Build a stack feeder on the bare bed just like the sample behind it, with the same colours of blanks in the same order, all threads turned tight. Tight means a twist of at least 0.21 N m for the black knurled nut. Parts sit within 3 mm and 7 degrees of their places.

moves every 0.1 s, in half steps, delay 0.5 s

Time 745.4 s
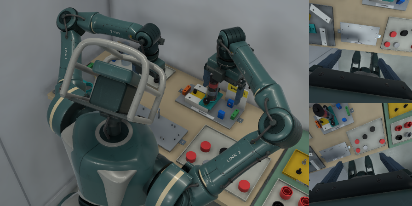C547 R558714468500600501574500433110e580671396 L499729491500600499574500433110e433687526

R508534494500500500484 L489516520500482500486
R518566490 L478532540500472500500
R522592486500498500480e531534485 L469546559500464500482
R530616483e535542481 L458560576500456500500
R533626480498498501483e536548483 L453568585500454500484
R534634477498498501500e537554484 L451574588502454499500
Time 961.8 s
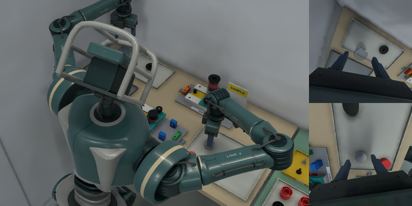C547 R559783477500600501466501406061e591712410 L472760601500600500594500466070e416715552

hold
hold
hold
R500500500500502500475
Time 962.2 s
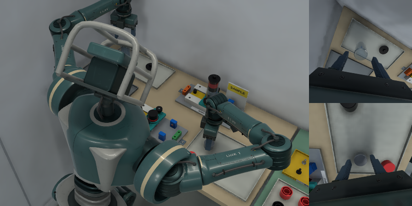C547 R558790477499600500466499406056e591715412 L472760601500600500594500466070e416715552

hold
hold
hold
hold
hold
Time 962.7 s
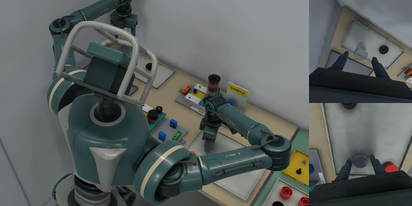C547 R558792477499600500466500406056e591717412 L472760601500600500594500466070e416715552

hold
R500502500500500500490
hold
hold
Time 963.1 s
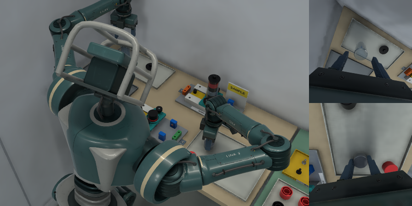C547 R558792477500600500465500406039e591717412 L472760601500600500594500466070e416715552

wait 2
R498488501
R495474503
R478456511500498500500
R455446522
R426442536500496500500e478464560
R405442546502496499500e467462578
R394446552502496499500e455466591
R388452553500496500500e447470592
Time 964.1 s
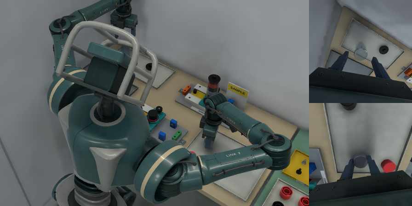C547 R557789477499600500465500406038e591716412 L472760601500600500594500466070e416715552

R387460555500496500500
R386466553500496500500
R395474549503496501500
R404484545503496501500
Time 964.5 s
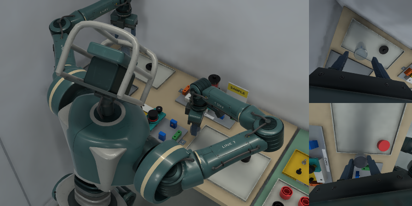C547 R541777485500600500468500405038e587709423 L472760601500600500594500466070e416715552

R424500537
R444512527500498500500
R471520514
R489520505
